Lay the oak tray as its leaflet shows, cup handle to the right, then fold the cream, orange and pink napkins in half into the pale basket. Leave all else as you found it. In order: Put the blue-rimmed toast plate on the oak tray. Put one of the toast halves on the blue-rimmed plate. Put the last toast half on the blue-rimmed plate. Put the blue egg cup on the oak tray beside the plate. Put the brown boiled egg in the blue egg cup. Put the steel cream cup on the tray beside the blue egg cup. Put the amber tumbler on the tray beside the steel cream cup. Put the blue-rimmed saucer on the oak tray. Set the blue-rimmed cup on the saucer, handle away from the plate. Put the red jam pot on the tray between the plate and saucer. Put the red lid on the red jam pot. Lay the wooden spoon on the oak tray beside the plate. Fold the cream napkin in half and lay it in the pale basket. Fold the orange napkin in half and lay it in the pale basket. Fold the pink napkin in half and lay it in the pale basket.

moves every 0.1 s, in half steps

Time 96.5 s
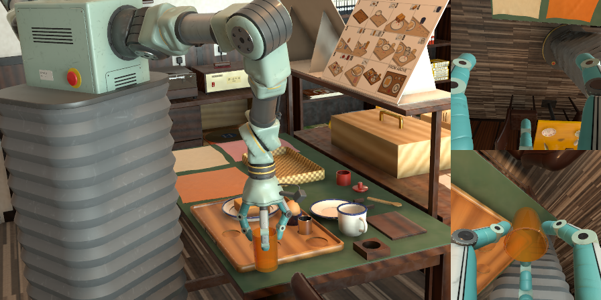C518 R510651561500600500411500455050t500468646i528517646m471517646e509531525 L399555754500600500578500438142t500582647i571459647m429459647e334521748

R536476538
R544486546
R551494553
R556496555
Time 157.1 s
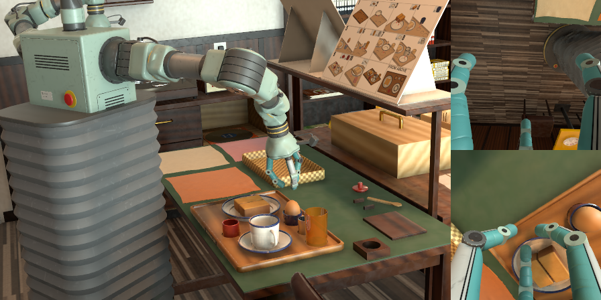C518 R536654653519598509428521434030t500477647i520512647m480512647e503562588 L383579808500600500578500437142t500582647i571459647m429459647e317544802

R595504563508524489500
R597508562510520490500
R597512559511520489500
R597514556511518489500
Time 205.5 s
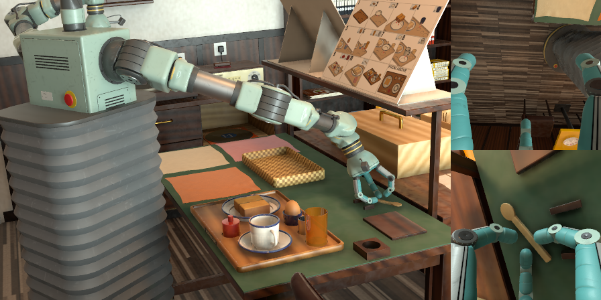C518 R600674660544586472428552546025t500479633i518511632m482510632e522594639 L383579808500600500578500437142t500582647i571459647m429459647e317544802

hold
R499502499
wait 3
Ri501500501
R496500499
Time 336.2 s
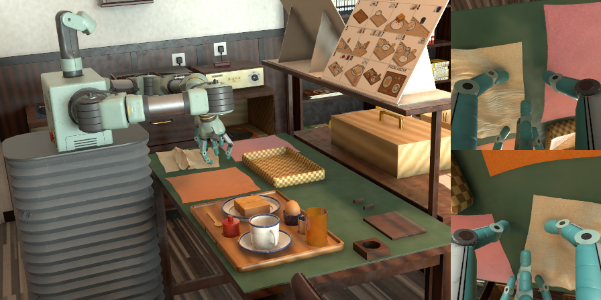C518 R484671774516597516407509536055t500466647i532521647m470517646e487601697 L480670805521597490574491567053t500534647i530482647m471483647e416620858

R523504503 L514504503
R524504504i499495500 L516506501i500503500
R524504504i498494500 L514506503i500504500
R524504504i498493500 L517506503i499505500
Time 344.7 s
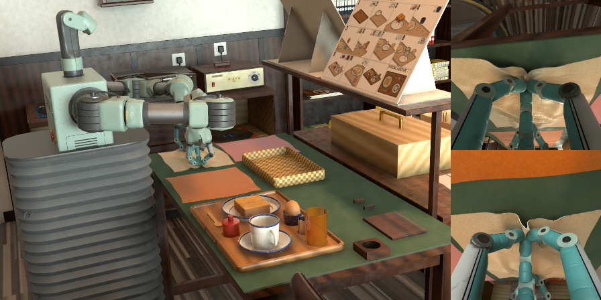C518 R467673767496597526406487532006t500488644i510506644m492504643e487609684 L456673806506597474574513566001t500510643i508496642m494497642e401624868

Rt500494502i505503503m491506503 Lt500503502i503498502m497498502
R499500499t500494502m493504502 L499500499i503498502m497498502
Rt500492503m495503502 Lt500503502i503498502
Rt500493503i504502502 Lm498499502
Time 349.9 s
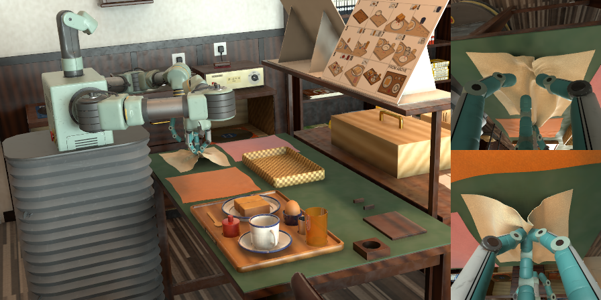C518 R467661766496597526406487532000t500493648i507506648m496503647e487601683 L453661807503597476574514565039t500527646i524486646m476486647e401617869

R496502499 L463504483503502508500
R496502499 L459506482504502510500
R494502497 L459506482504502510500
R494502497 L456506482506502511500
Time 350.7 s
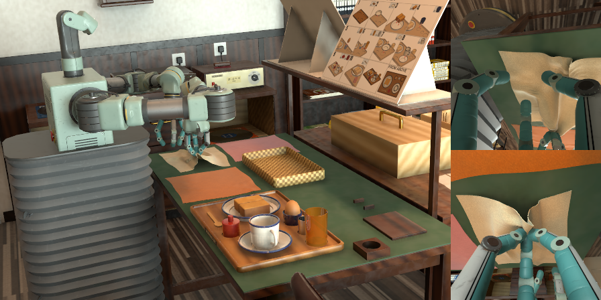C518 R465662766496597526406487532000t500493648i507506648m496503647e487602683 L440664802492598479574520565051t500534647i530483646m471483646e402618869

R493504499 L462504482504502510500
R493506499 L465506485504502510500
R493504499 L467508485504502510500
R493504499 L472510489
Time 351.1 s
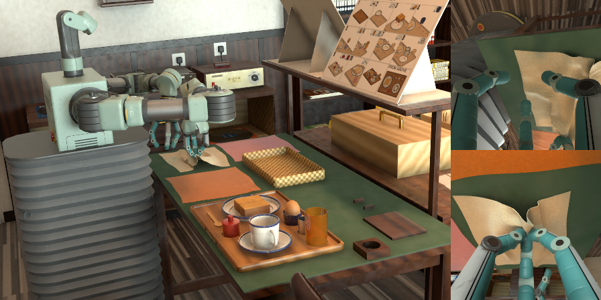C518 R464663766496597526406487532000t500493648i507506648m496503647e487603683 L434665799486597482573522564051t500534647i530483646m471483646e403618868

R493504499 L476514490
R493504499 L482516493
L486518494
R496502499 L490518496501500501500
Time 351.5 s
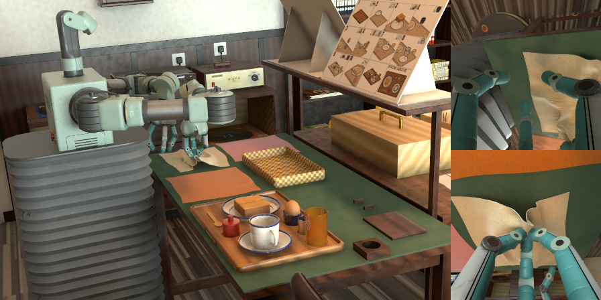C518 R464664765496597526406487532000t500493648i507506648m496503647e487604684 L431668798484597482573523564051t500534647i530483646m471483646e403620867

R496502499 L494516497
R496502499 L496514499
R496502499 L496512499
L496508499
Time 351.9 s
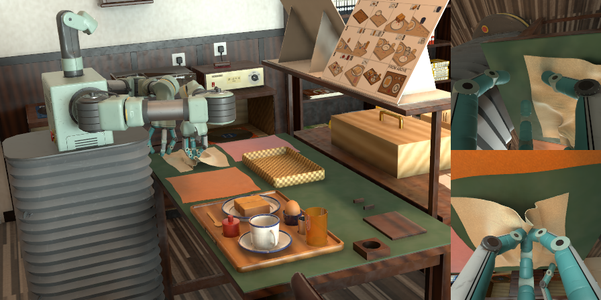C518 R463665765496597526406487532000t500493648i507506648m496503647e487604684 L430670798484597483573524564051t500534647i530483646m471483646e403622867

R496500499 L496506499
L494504497
L491504497
L487502496
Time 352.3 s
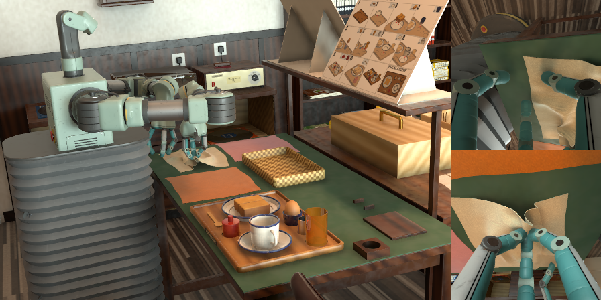C518 R463665765496597526406487532000t500493648i507506648m496503647e487605684 L430671798485597483573523564051t500533646i530483646m471483646e403622867

L483502497
L479502496t500501501
L477504497
L476504496
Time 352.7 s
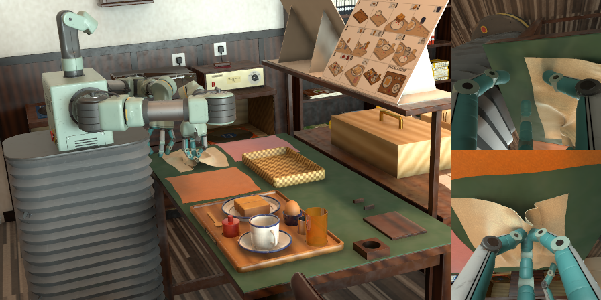C518 R463665765496597526406487532000t500493648i507506648m496503647e487605684 L428671798485598483574522564053t500535647i530483646m471483646e402622868

L475504497t500499500
L472504497t500498500
L473504499t500497500
L475504497t500497500
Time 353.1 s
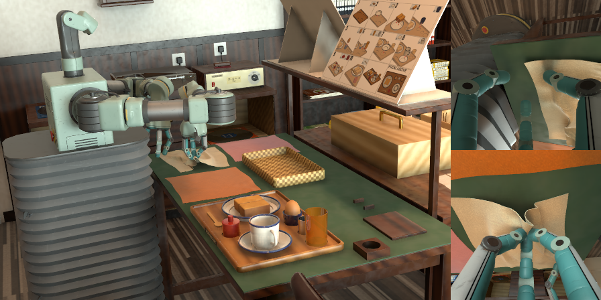C518 R463665765496597526406487532000t500493648i507506648m496503647e487605684 L426671798486598483574522564053t500536647i530483646m471483646e401622868

L476504496t500497500
L477504497t500497500
L479504496
L480504497t500496500
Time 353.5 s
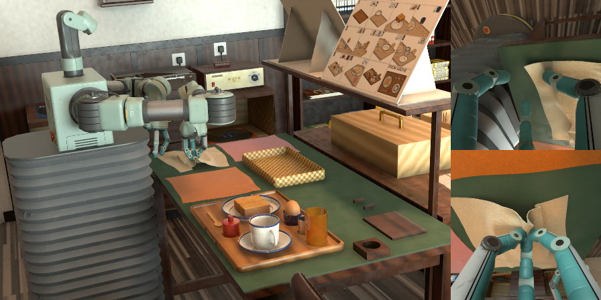C518 R463665765496597526406487532000t500493648i507506648m496503647e487605684 L423671797486598483574522564052t500535647i530483646m471483646e400623869

L483504497
hold
hold
hold
L494496497
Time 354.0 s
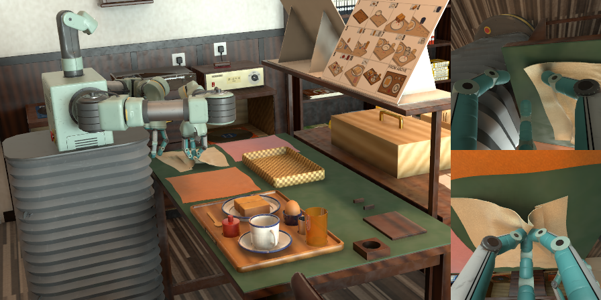C518 R463665765496597526406487532000t500493648i507506648m496503647e487605684 L422671797485598483574522564051t500533647i530483646m471483646e399623869

L496486499t500498499
L501474499
L508464500t500501500
L523466503497500497500t500502500
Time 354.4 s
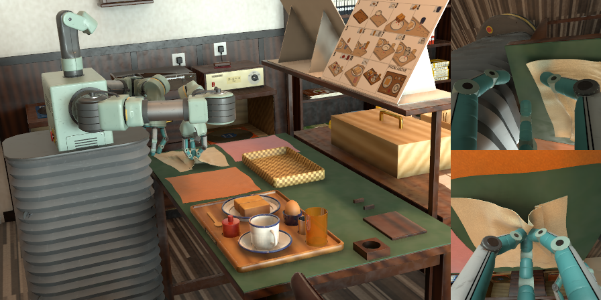C518 R463665766496597526406487532000t500493648i507506648m496503647e487605684 L422668797484597483573523564050t500532646i530483646m471483646e400622869

L535472507496498493500
L547484510496498490500t500502500
L554494511496498487500
L558500512497498486500
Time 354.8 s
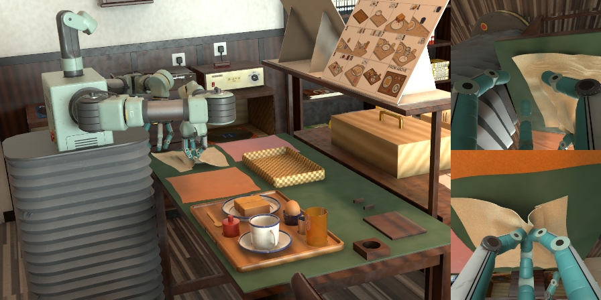C518 R463665765496597526406487532000t500493648i507506648m496503647e487605684 L429665799488597481574522564051t500534646i530483646m471483646e400619869

L561502512496498484500
L561502512494496486500
L561502512494496486500
L558502512496496487500
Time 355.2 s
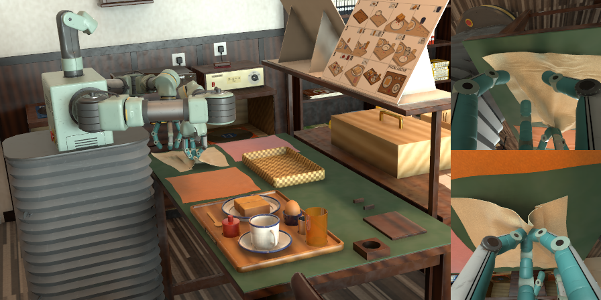C518 R463665765496597526406487532000t500493648i507506648m496503647e487605684 L439666801496597478574518565052t500534646i530483646m471483646e400620869

L554502511496498487500
L545500508497498489500
L538500507497498489500
L531500505497498492500
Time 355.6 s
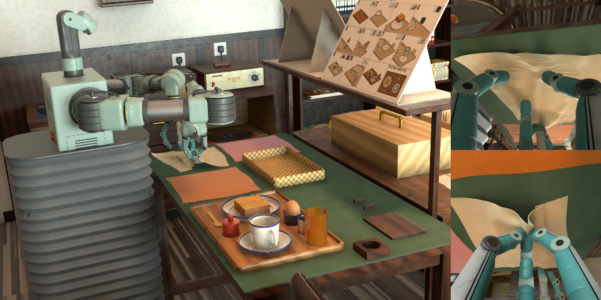C518 R463665765496597526406487532000t500493648i507506648m496503647e487605684 L447666803502597476574514565052t500534646i530483646m471483646e400620869

L524500504
L514498503499500496500
L506498500
hold
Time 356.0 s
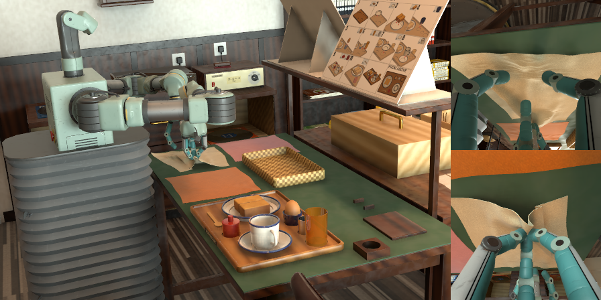C518 R463665766496597526406487532000t500493648i507506648m496503647e487605684 L451666804505597475574513566052t500534646i530483646m471483646e400621869

hold
L499500499
L500504500
L500508503
L500510503
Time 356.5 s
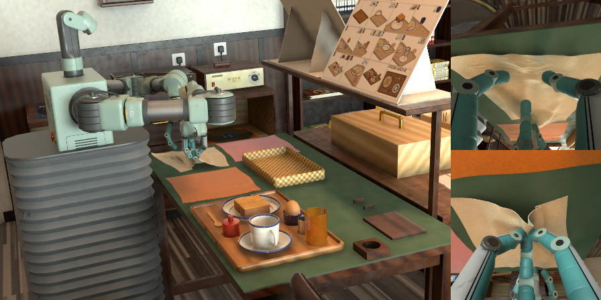C518 R463665765496597526406487532000t500493648i507506648m496503647e487605684 L451667804506597475575513565052t500534646i530483646m471483646e400621869

L500512503
L500514503
L499514501
L499514501
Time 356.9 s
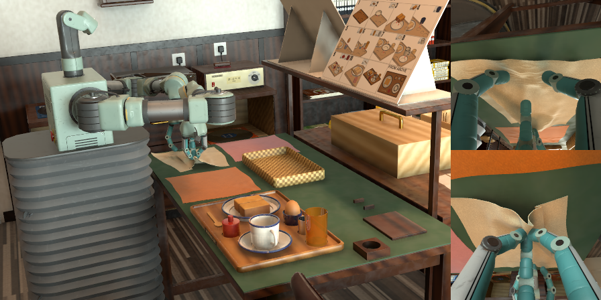C518 R463665765496597526406487532000t500493648i507506648m496503647e487605684 L451670805505597475574513565052t500534646i530483646m471483646e399623869

L499512499
L499510499
L500506497
L499506499
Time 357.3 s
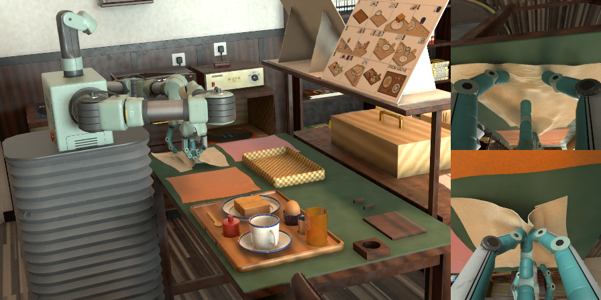C518 R463665765496597526406487532000t500493648i507506648m496503647e487605684 L451671805506597475574513566052t500534646i530483646m471483646e399624869

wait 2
Li500501501
Lt500501501
hold
Li500502501
Lt500493500i494505500m507504500
Lt500489500i490507500m510506500
L497506500t500488500m510506500
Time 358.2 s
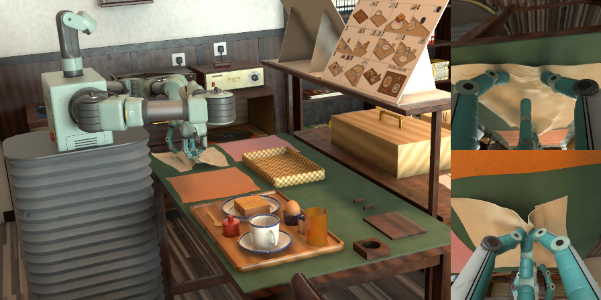C518 R463665765496597526406487532000t500493648i507506648m496503647e487605684 L451671805506597475574513566044t500530647i527483647m475486647e399624869

Lt500488500i490507500m509505500
L497506500t500495500i496503500m504503500
Lt500494500i496503500m504502500
L491506497t500495498i495503498m505503498
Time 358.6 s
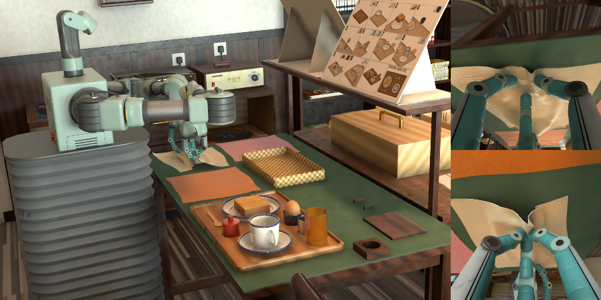C518 R463665766496597526406487532000t500493648i507506648m496503647e487605684 L452672806507597475574512566026t500522647i519489647m483490647e398624869

L493506499t500488495i486508493m514508493
L492506500t500481491i479513487m521512487
Li483510489m517510489
Lt500494498i493504497m507504496
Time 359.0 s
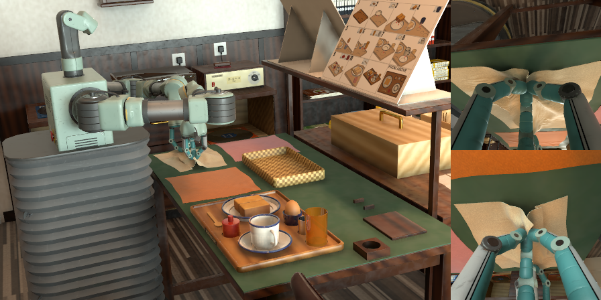C518 R463665765496597526406487532000t500493648i507506648m496503647e487605684 L451673806506597475574513566000t500508641i506497640m495498640e398624870

L499498501t500503503i502498503m498498503
L499500501t500506504i506496505m495496505
L499500501
L499500501t500502501i502498502m498499502
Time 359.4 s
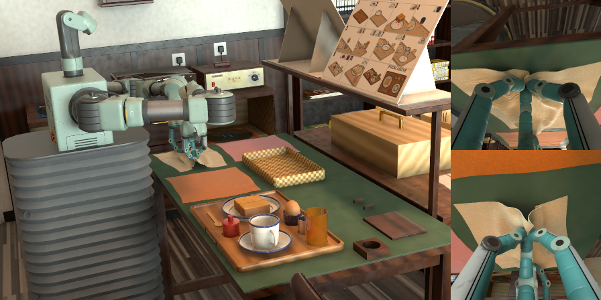C518 R463665765496597526406487532000t500493648i507506648m496503647e487605684 L451673806506597475575513565005t500511644i510494644m492495644e397624870

hold
hold
Lt500503502i501499501m499499501
Li502499501
Lm498499501
hold
hold
hold
Li503499501
hold
hold
Lt500504502
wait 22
Lt500506502i504498502m497498501
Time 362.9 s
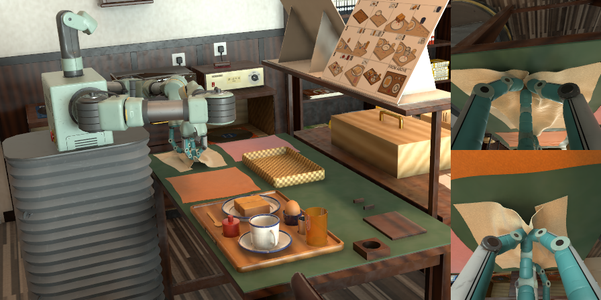C518 R463665765496597526406487532000t500493648i507506648m496503647e487605684 L451673806506597475575513565007t500510644i511493645m489494646e397624870

Lt500514503i511494502m490494501
Lt500521503i517491502m484491501
Lt500522502i518490502m484491500
Lt500521502i517491502
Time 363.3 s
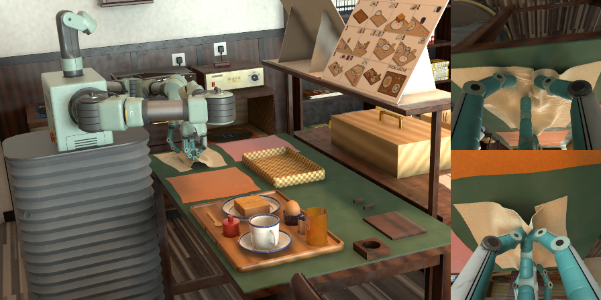C518 R463665765496597526406487532000t500493648i507506648m496503647e487605684 L451672806506597475575513565036t500524645i521487645m475485647e397624870

L500504500t500519502i515492502
Lt500517502i514492502
Lt500515502i514493502
L499506499t500513502i513494502
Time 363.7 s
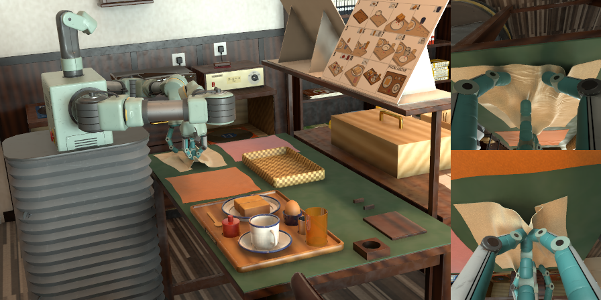C518 R463665765496597526406487532000t500493648i507506648m496503647e487605684 L451672806506597475575512565051t500534645i528483645m471483646e397624870

L499506499t500507502i505498502m502501500
L500506497t500496500i493505499m510506497
L501506496t500487498i483510495m518511493
Lt500482495i477514490m523513489
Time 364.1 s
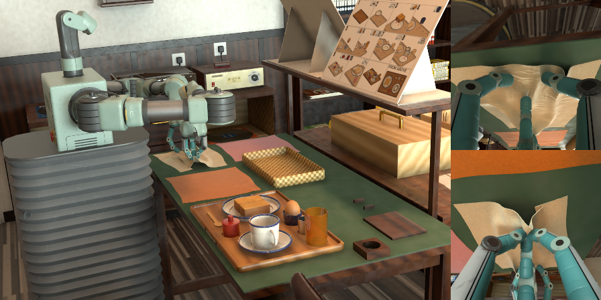C518 R463665765496597526406487532000t500493648i507506648m496503647e487605684 L451672807506597475574512566040t500533645i524486644m479488644e398624870

L500504492t500484496i483510493m515509493
L501500493t500509504i514492506m484491506
L503496494i520489509
L503496494
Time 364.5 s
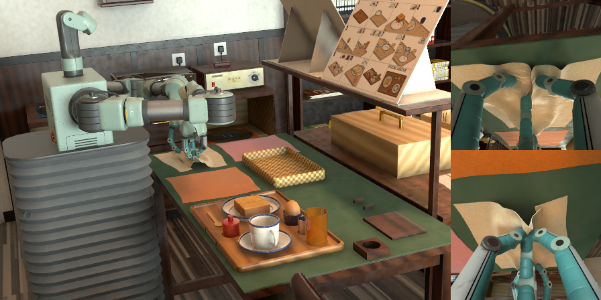C518 R463665765496597526406487532000t500493648i507506648m496503647e487605684 L452672805506597475575513565036t500526645i522487645m476486646e398624869

L504500496t500513503i510494502
L504502496t500512503i509495502
Lt500512503i509495502m499499500
L503502497t500512503
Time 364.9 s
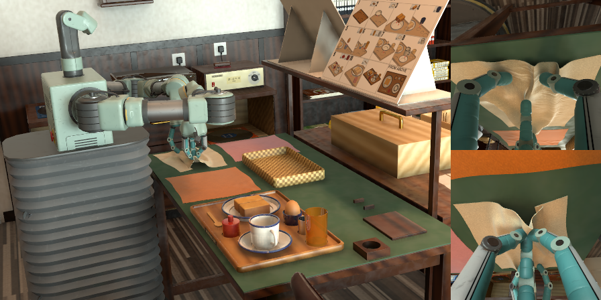C518 R463665765496597526406487532000t500493648i507506648m496503647e487605684 L452672805506597475574513566047t500530646i527485646m471483647e399624869

Li508495502
L501504499t500512502i508495502
R500498500
hold
Lt500510502i507496502
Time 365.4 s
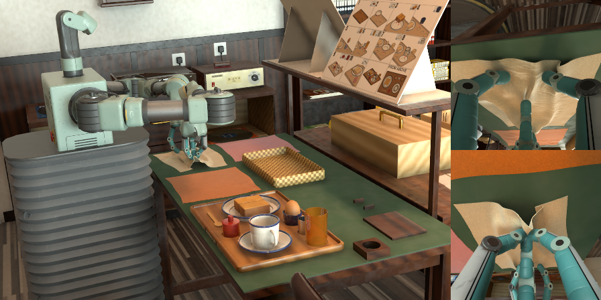C518 R463665765496597526406487532000t500493648i507506648m496503647e487605684 L453671805506597475575512566052t500535646i529483646m470483647e400624868

hold
hold
Lt500509502
Li507495502
hold
Lt500508502
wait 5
Lt500507502
hold
hold
L497504500t500506502
L497500500i507496502
L497496500
L499492499
L499488499t500504500
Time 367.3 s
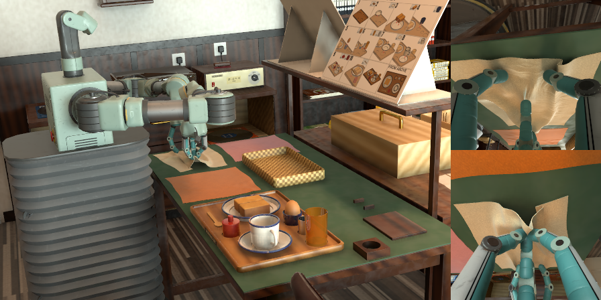C518 R463665766496597526406487532000t500493648i507506648m496503647e487605684 L453671805506597475575513565056t500537648i533481648m470483647e400623869

L497484500i503499501
L493484499t500497499i498501499
L489486497t500495499i495503499
L484492499i494503498
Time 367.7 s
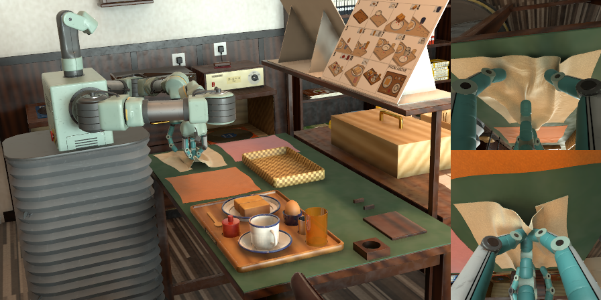C518 R463665766496597526406487532000t500493648i507506648m497503647e487605684 L452669805506597475574513565057t500537647i534480648m470483647e400622869

L483496497
L484502499
L487506499i499501500
L493510499
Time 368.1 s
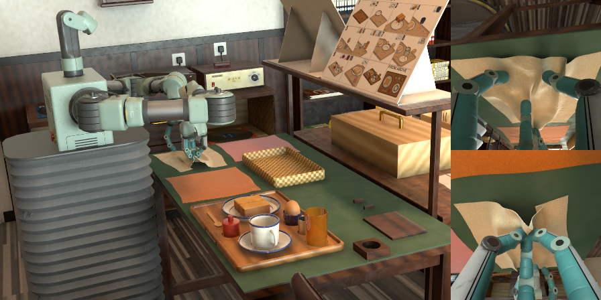C518 R463665766496597526406487532000t500493648i507506648m497503647e487605684 L450669805506597475574513566053t500535647i530482647m470483647e398623870

L494512497
L497510497
L497508497
L499506499
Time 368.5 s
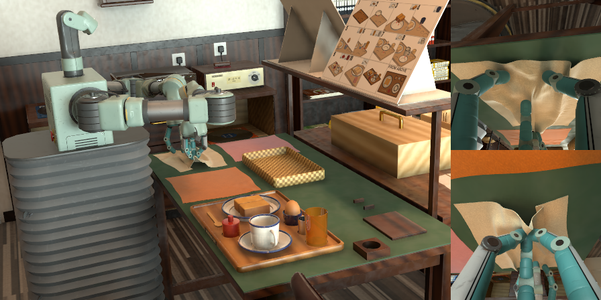C518 R463665766496597526406487532000t500493648i507506648m497503647e487605684 L449671805506597475574513566052t500534647i529483647m470483647e398624870

L499506499
hold
hold
L496506499t500495500i496503500m505503500
L493506499t500488500i490507500m511506500
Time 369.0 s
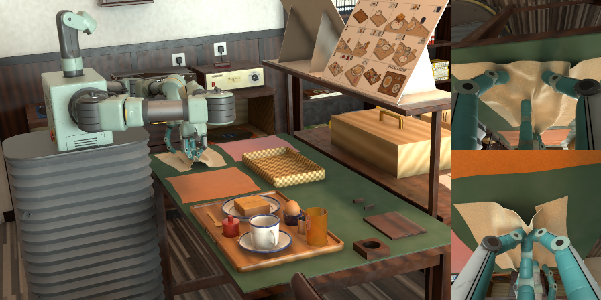C518 R463665766496597526406487532000t500493648i507506648m497503647e487605684 L449671805506597475575512565050t500533647i529482647m472484647e398624870

L489506500
L489506500t500487500i490507500m510506500
L489506500t500494500i496504500m505503500
L492506500t500495500i496504500m504502500
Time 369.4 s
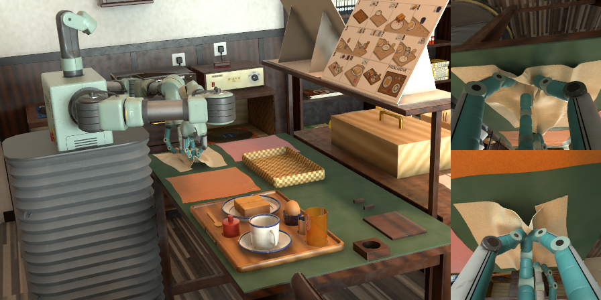C518 R463665766496597526406487532000t500493648i507506648m497503647e487605684 L448672805506597475575513565027t500520647i521487647m483490647e397624870

L492506500i496504500
L492506500i496504500
L489506500t500496499i496503499m505503498
L489506500t500490495i489508494m513508493
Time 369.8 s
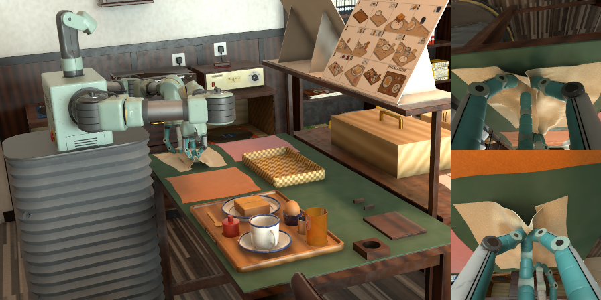C518 R463665766496597526406487532000t500493648i507506648m497503647e487605684 L447672806506597475575513566019t500517646i517489646m486492646e395624871

L489506500t500487494i485510492m517510491
L489504500t500492497i490507495m510506495
Lt500508504i506497504m490494505
Lt500510505i510495506m487494506
